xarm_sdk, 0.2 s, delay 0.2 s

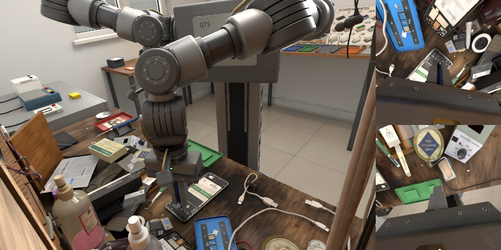R 367 -140 92, 0 0 -100, -42 -91 0, 0. L 594 2 44, 0 0 -100, 9 -100 0, 8. Base. Camera 915 199 425, -80 -38 -47, -37 92 -11
right.set_servo_cartesian([367.4, -139.9, 92.0, 179.9, 0.0, -25.0])
right.set_gripper_position(0)
left.set_servo_cartesian([594.0, 2.3, 43.5, 179.8, 0.1, 5.1])
left.set_gripper_position(64)
base.move(0.0, 0.0, 0.0)

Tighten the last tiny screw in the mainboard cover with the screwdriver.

right.set_servo_cartesian([367.3, -139.9, 92.0, 179.9, -0.1, -25.0])
left.set_servo_cartesian([593.8, 2.4, 43.7, 179.8, 0.1, 58.9])
left.set_gripper_position(2)
base.move(0.1, 0.0, 0.0)
